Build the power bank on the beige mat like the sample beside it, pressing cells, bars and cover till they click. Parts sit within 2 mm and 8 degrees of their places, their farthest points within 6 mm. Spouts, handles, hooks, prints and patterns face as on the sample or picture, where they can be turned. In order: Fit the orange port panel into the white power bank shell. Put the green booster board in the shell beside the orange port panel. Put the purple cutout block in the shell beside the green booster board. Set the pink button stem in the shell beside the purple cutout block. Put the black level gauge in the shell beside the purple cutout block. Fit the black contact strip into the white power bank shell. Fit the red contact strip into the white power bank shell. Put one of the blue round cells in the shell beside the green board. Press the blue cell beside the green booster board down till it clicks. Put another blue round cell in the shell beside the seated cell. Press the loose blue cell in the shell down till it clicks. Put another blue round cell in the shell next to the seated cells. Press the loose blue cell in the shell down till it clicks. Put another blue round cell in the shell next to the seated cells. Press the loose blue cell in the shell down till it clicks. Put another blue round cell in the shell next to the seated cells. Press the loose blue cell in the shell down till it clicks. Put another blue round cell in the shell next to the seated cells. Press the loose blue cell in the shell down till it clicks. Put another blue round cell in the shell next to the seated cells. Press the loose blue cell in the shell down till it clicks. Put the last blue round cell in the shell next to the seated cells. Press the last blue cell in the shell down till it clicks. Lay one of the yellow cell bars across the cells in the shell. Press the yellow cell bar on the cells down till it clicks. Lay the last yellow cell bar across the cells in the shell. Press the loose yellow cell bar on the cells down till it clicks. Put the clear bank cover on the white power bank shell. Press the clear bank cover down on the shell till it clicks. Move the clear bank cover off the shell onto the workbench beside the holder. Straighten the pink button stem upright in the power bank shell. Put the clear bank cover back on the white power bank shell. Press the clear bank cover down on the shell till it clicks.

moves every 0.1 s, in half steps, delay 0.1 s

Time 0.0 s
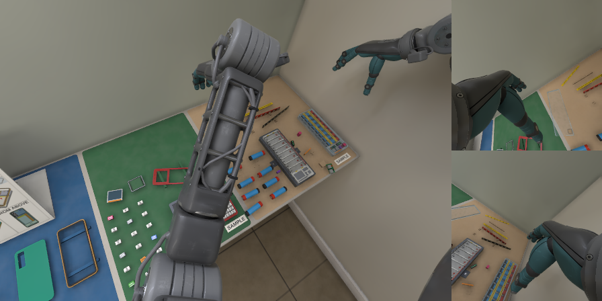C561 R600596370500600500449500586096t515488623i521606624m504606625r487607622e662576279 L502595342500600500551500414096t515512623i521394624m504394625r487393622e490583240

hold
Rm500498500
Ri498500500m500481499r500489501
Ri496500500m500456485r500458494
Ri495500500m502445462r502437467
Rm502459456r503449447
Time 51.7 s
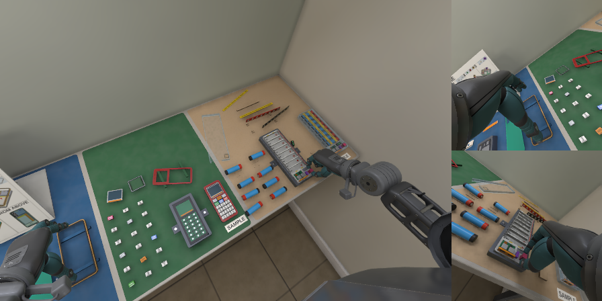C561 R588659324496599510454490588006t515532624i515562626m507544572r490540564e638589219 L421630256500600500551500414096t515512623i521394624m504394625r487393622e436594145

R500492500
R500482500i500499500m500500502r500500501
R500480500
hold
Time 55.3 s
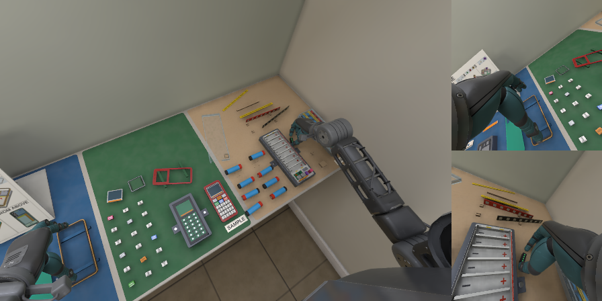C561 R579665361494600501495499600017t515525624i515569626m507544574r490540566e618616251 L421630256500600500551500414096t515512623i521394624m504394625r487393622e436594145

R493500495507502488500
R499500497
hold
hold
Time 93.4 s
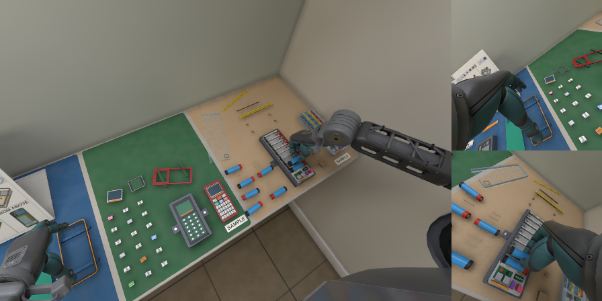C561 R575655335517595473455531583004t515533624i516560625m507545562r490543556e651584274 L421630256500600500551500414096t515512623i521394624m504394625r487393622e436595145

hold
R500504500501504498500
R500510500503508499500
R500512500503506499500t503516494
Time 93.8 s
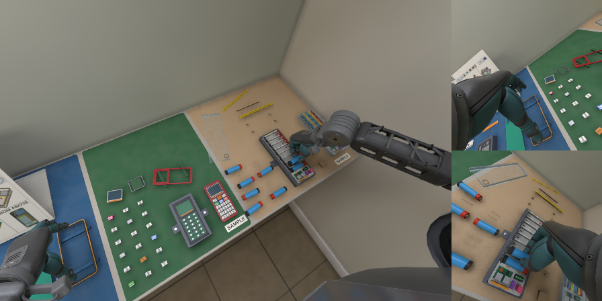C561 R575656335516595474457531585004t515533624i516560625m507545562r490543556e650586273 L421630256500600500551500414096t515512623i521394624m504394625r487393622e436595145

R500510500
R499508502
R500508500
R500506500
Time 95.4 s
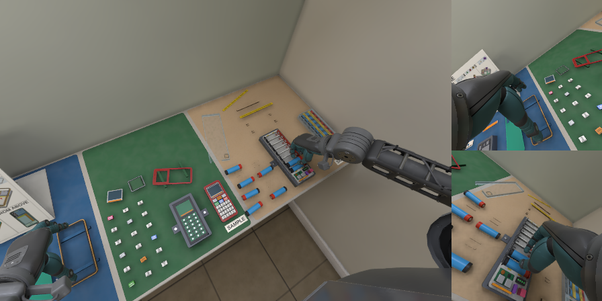C561 R574655333505600493449509586008t515530624i516564625m507543568r490540561e653584260 L421630256500600500551500414096t515512623i521394624m504394625r487393622e436595145

Rm500500503r500499505
R500502500502500501500t500504500i500496500m499501506r500500504
R501502498509500505500
R501502496515500510500i501495500
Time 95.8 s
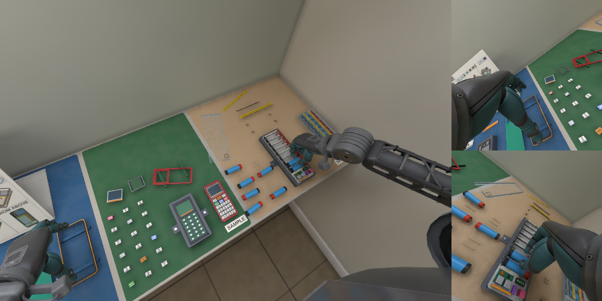C561 R574655334504600495449506586005t515532624i515561625m506544573r490540566e653584258 L421630256500600500551500414096t515512623i521394624m504394625r487393622e436595145

R502504494512500509500t500503500i501495500
R501506498
R501510503t500503500i500497500
R501518503
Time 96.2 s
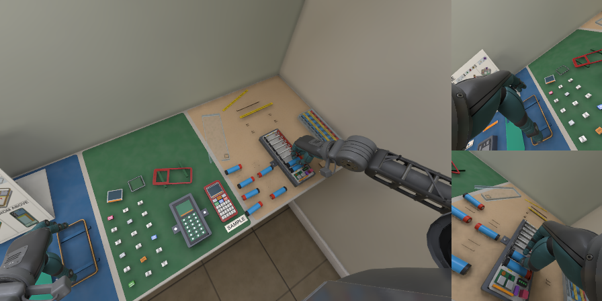C561 R574657333500600501449500586000t515536624i516556625m506544574r490540566e653584253 L421630256500600500551500414096t515512623i521394624m504394625r487393622e436595145

R501530498i499500500
R499536497t500505499i501493498m500500499r500500499
R501532498m500500498
Rr500501498
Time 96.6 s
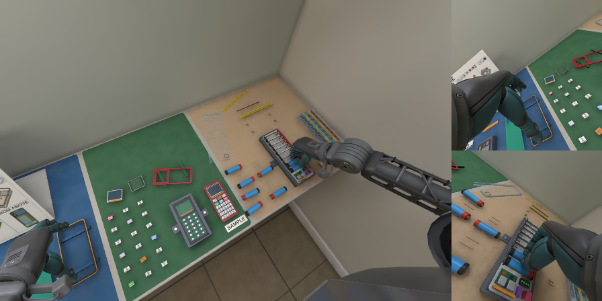C561 R574659334500600501449499586000t515535624i516554625m506544573r490540565e651586253 L421630256500600500551500414096t515512623i521394624m504394625r487393622e436594145

Rm500500498
hold
R502522494t501504499i501496499
R500502494t500501500i500499500m500500501
R495482492t500499500i500501500e506490500
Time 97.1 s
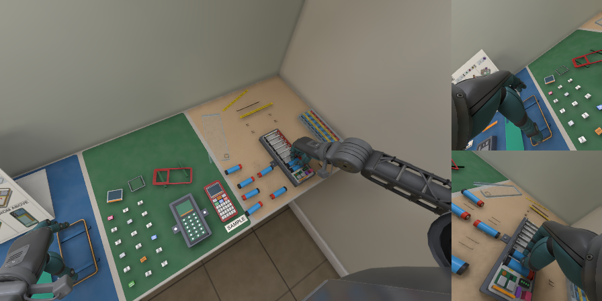C561 R574659334500600501449499586000t515536624i516555625m506544571r490541564e652586253 L421630256500600500551500414096t515512623i521394624m504394625r487393622e436595145

R467476481t500496500i500502499e493510495
R437482470502502501500t500493500i499508500r500500501e473540488
R410494460504504501500t500493500i499511500m500500501r500499501e453562483
R399498456t500494501i499510501r500499502e441570482
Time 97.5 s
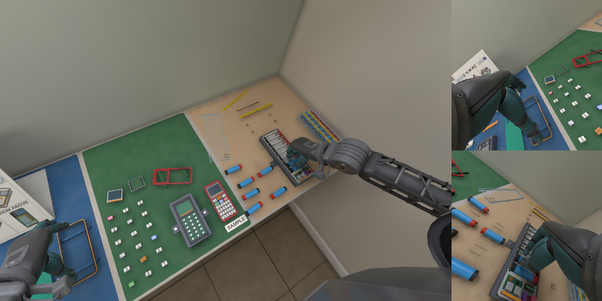C561 R565656329500600501450499586006t515531624i516559625m506544573r490541564e647593251 L421630256500600500551500414096t515512623i521394624m504394625r487393622e436595145

R397498455504502501500m500499501e432572481
R397500455
R400500454501502503500
R407502457503502503500
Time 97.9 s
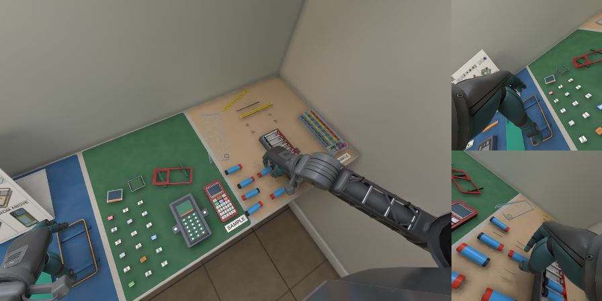C561 R543655320499600504451497587014t515526625i515567626m506543574r490540566e631608247 L421630256500600500551500414096t515512623i521394624m504394625r487393622e436595145

R429516467
R455526479
R480520490
hold
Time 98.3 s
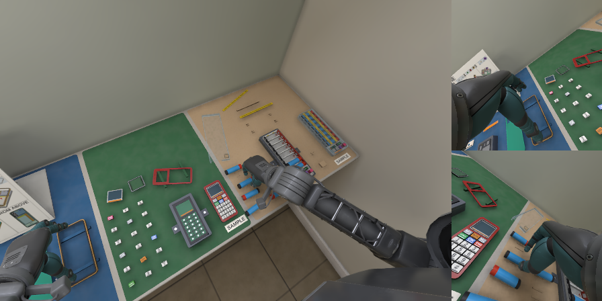C561 R529659314498600505452495588014t515526625i515567626m506543574r490540566e622613244 L421630256500600500551500414096t515512623i521394624m504394625r487393622e436595145

hold
hold
R502512501
R502524501500502500500
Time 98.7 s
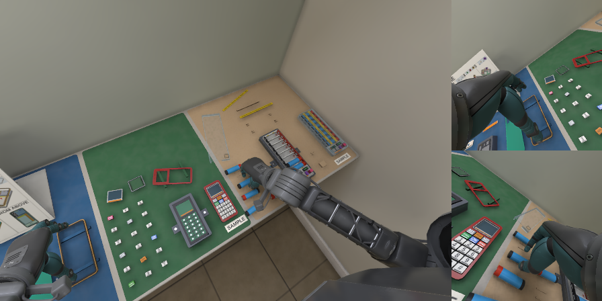C561 R529659314498600505452495588014t515526625i515567626m506543574r490540566e622613244 L421630256500600500551500414096t515512623i521394624m504394625r487393622e436595145

R502526501
R500522500
hold
R500504500
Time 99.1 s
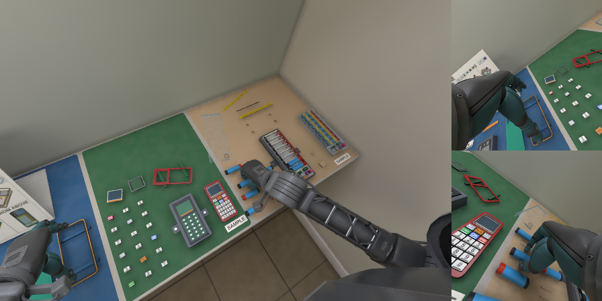C561 R529664314498600505453495588014t515526625i515567626m506543574r490540566e621613243 L421630256500600500551500414096t515512623i521394624m504394625r487393622e436595145

hold
hold
Rt500507500i500494500
hold
Rt500507500i500494500
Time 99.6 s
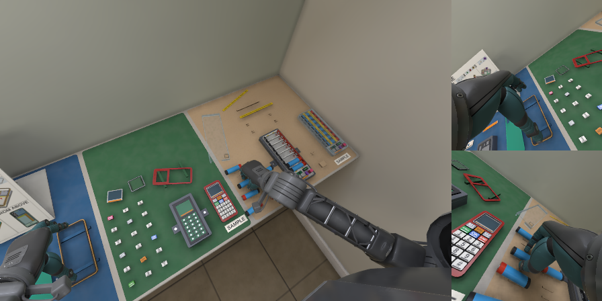C561 R529664314498600505453495588007t515531625i515563626m506543574r490540566e621613243 L421630256500600500551500414096t515512623i521394624m504394625r487393622e436595145

Rt500501500i500493500m500500501
Rt501505498i501494498
Rt501512496i502488496m500500498r500501498
Rt502519493i503484493m500500497r500500497
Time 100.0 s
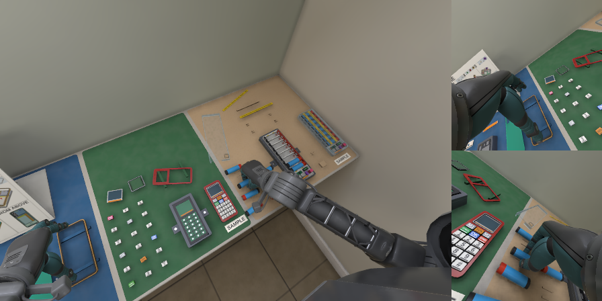C561 R529664314498600505453495588005t515531625i516560626m506543574r490540565e621613243 L421630256500600500551500414096t515512623i521394624m504394625r487393622e436595145

Rt502519494
Rt502519494i503483494m500500497r500500497
Rm500500497r500500497
Rm500500497
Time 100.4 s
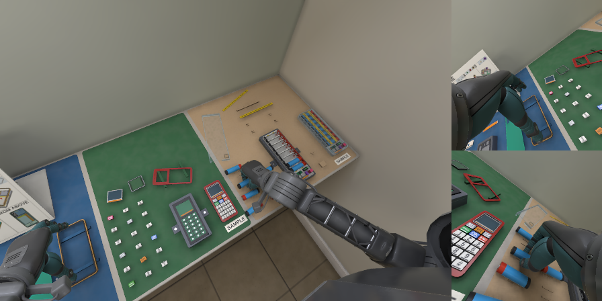C561 R529664314498600505453495588004t515533624i516560626m506543570r490540561e621613243 L421630256500600500551500414096t515512623i521394624m504394625r487393622e436595145

Rm500500497r500500497
hold
R500498500m500500497r500501497
R500492500
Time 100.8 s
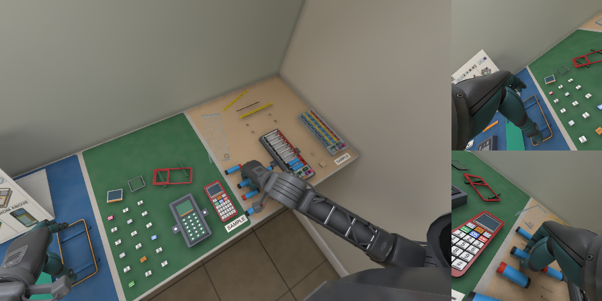C561 R529664314498600505453495588004t515533624i516560626m506544566r490541558e621613243 L421630256500600500551500414096t515512623i521394624m504394625r487393622e436595145

R503480503m500500497r500501498
R519454513495500496500
R539436527488500493500
R565448548483500489500i502482493m500501498r500502499
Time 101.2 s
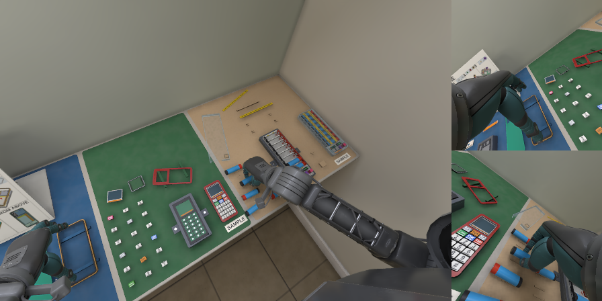C561 R535654317501600499453502588004t515533624i516560626m506544564r490542556e624613247 L421630256500600500551500414096t515512623i521394624m504394625r487393622e436595145

R586474560479500488500
R598490564479500488500
R602498564481500489500
R600500563481500489500
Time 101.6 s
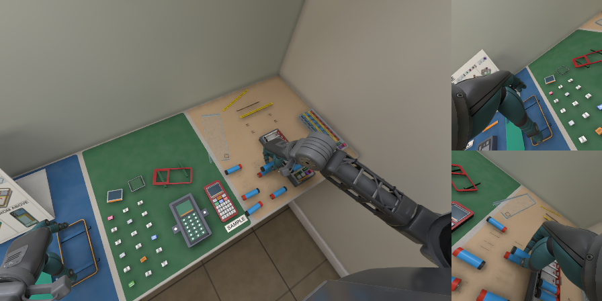C561 R554652329509599486453517587005t515533624i515560626m506545563r490543556e633607258 L421630256500600500551500414096t515512623i521394624m504394625r487393622e436595145

R593502560481500489500
R572510548485500490500
R549520533488502491500
R524516515
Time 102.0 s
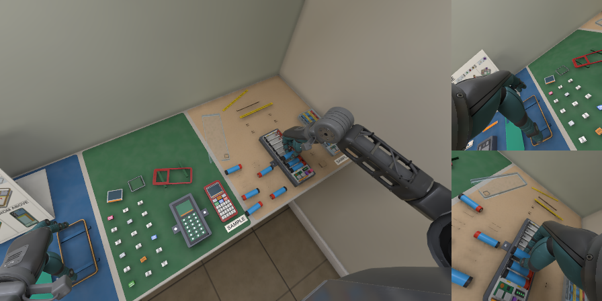C561 R570654338515595474455530584005t515533624i515560626m506545563r490543556e638602265 L421630256500600500551500414096t515512623i521394624m504394625r487393622e436595145

R507506505
hold
hold
hold
R501506498500498500500
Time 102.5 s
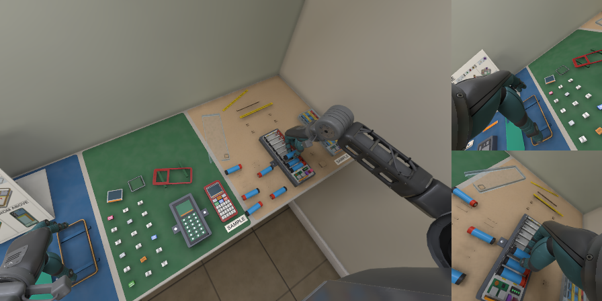C561 R571655339516595473456531584005t515533624i515560626m506545563r490543556e638602266 L421630256500600500551500414096t515512623i521394624m504394625r487393622e436595145

R501512496499496502500
R501514498
R500510500500498500500
R499508502
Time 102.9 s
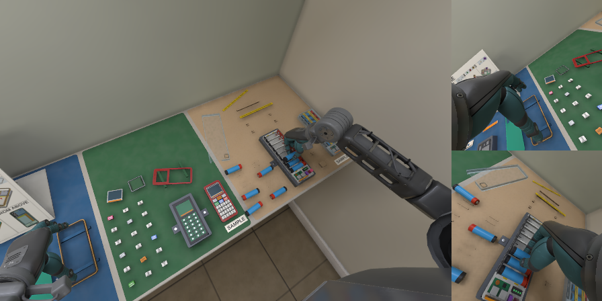C561 R571658338516595473454531583005t515533624i515560626m506545563r490543556e638602265 L421630256500600500551500414096t515512623i521394624m504394625r487393622e436595145

R500508500
hold
R501504498
hold
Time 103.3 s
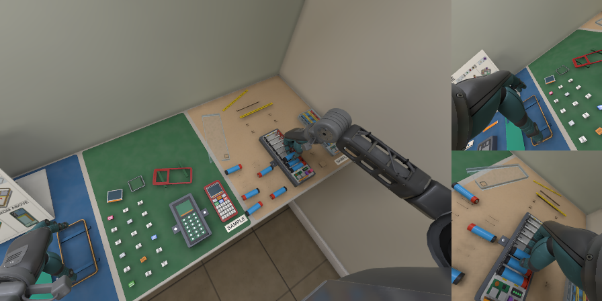C561 R571658339516595474454531583005t515532625i516559625m506545563r490543556e638602265 L421630256500600500551500414096t515512623i521394624m504394625r487393622e436595145

hold
Rt501509497i502492497
R501500498500500500500t500501500i500500501
R501494496510498508500t500498500i500502500
R502488494520498514500t500497500i499504500
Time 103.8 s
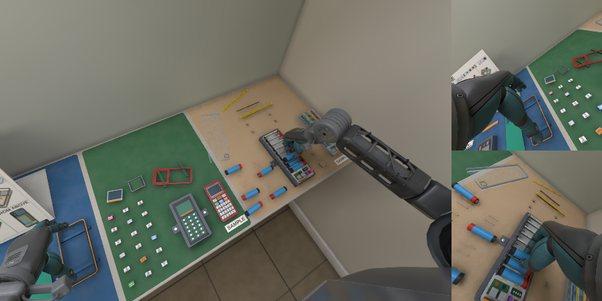C561 R571658339516595475453530583007t515531625i516561626m506545563r490543556e639602263 L421630256500600500551500414096t515512623i521394624m504394625r487393622e436595145

R503484493524498515500
R502484494524498515500m500500502r500499502
R501488498515498510500m500499505r500498506
Rt500501500m500499508r500497506
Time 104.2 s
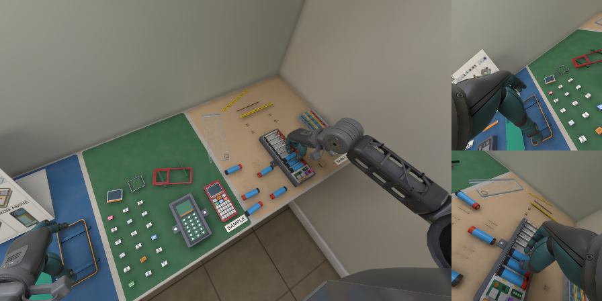C561 R571655338505599491450510586011t515528625i515564626m506544563r490543557e641600253 L421630256500600500551500414096t515512623i521394624m504394625r487393622e436595145

Rm500500505r500498507
Rm500500503r500499505
R501502498502500501500t500506500i501494500m500500505r500500504
R501502496509500505500
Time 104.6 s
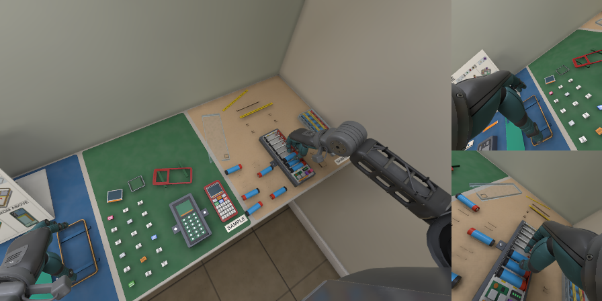C561 R571655338505600492449509586009t515529625i515564626m506543570r490540565e641599252 L421630256500600500551500414096t515512623i521394624m504394625r487393622e436595145

R501502496515500510500t500506500i501494500
R501502496512500507500t500502499i500498499
R502504501t501510497i501489497m500500499r500500499
R499510502t500503500i500498500m499500500r500499500
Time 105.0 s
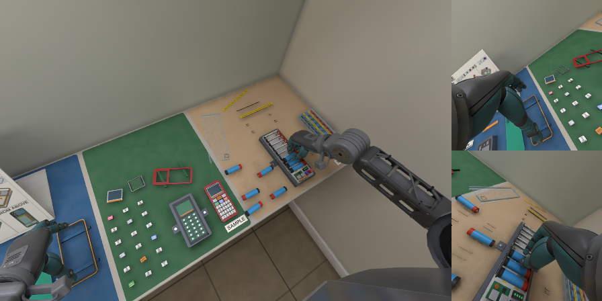C561 R571655338500600500449500586000t515536624i516557625m506543574r490540566e641599247 L421630256500600500551500414096t515512623i521394624m504394625r487393622e436595145

R500520500t501512496i502488496m500500499r500500499
R501530498t503524489i505477488m500500497r500500497
R501540498t502519492i503482492
R501534498t501513495i502488495m500500497r500500497
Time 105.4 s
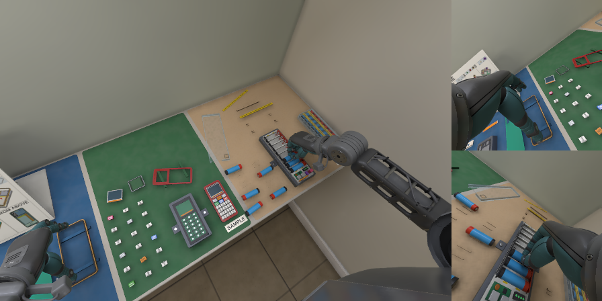C561 R571659339500600501449499586000t516539624i517552624m506543571r490540563e640600246 L421630256500600500551500414096t515512623i521394624m504394625r487393622e436594145

R502532494t500509497i500494497m500500497r500500497
R500532494t499505499i499498499m500500497
Rr500501498
Rr500501500
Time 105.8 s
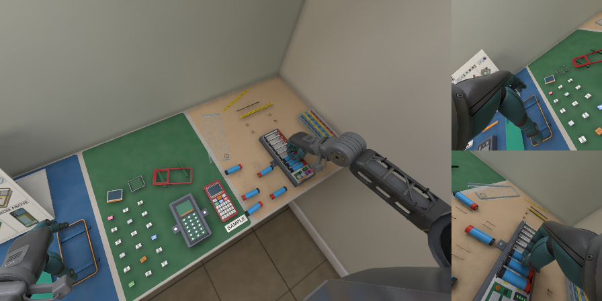C561 R571659339500600501449499586000t515538624i517552624m506544568r490540560e640600246 L421630256500600500551500414096t515512623i521394624m504394625r487393622e436595145

Rm500500501
Rr500500502
hold
Rm500500501
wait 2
R502506494i500498499
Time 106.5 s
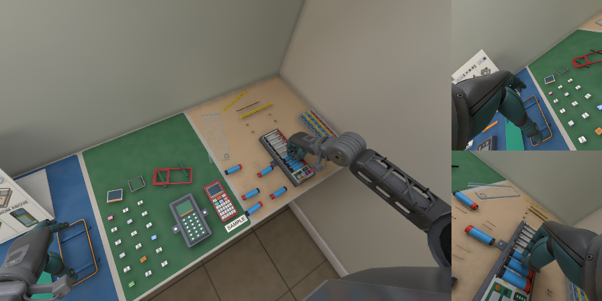C561 R571659339500600501449499586000t515538624i517552624m506543570r490541562e640600246 L421630256500600500551500414096t515512623i521394624m504394625r487393622e436595145

R498486489t500501499i499503500m500500502r500500501
R474480462t500492501i499509501r500499503
R447484429502498501500t500486501i499514501m500499503r500499504
R426492406503498503500i499512501m500500502
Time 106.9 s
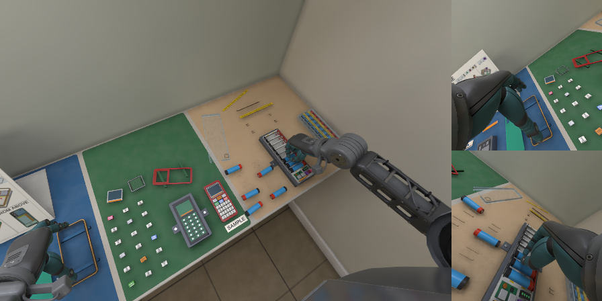C561 R566656331501600501449500586004t515533624i516560625m506543572r490540565e638600241 L421630256500600500551500414096t515512623i521394624m504394625r487393622e436595145

R420498395503498503500m500500502
R420500395504498501500
R421500396502498501500m500500501e453498420
R421500398501498503500e461492434
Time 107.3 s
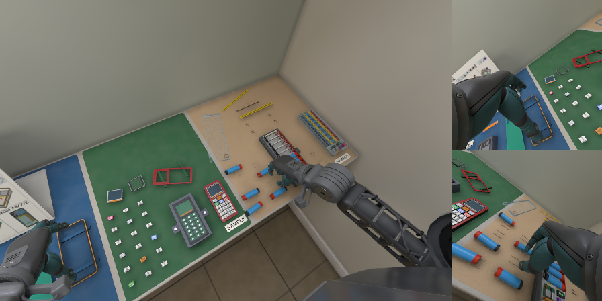C561 R546655306499600503448497585014t515526624i515567625m506543574r490540566e628602224 L421630256500600500551500414096t515512623i521394624m504394625r487393622e436595145

R426502402501496503500e476488455
R441516423e496494483
R461528449502498501500e501498498
R481524476
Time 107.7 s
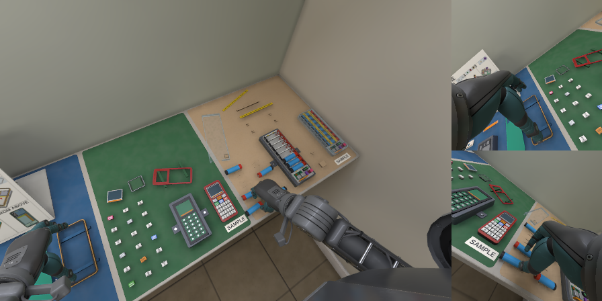C561 R536658292498600505446495584014t515526624i515567625m506543574r490540566e625600218 L421630256500600500551500414096t515512623i521394624m504394625r487393622e436594145

hold
hold
hold
R500500500
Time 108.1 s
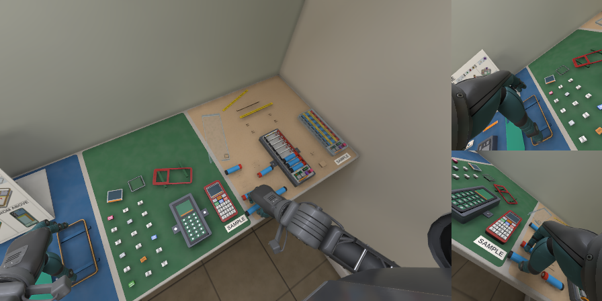C561 R535659291498600505446495584014t515526624i515567625m506543574r490540566e624600217 L421630256500600500551500414096t515512623i521394624m504394625r487393622e436594145

hold
R500506500
R502518501
R502524501
R500524500
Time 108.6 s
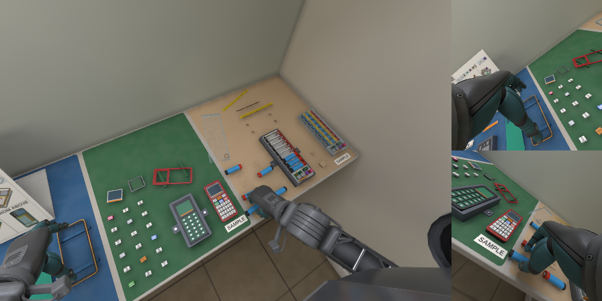C561 R535663291498600505446495584014t515526624i515567625m506543574r490540566e624600217 L421630256500600500551500414096t515512623i521394624m504394625r487393622e436594145

R500518500
hold
hold
hold
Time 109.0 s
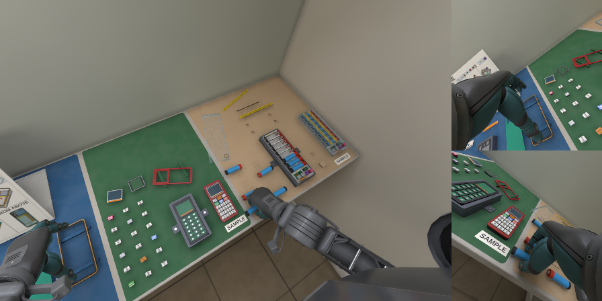C561 R535665291498600505446495584014t515526624i515567625m506543574r490540566e624601217 L421630256500600500551500414096t515512623i521394624m504394625r487393622e436594145

Rt500505500i500496500
hold
Rt500505500i500496500
Rt500504500i500496500
Rt500504500i500496500
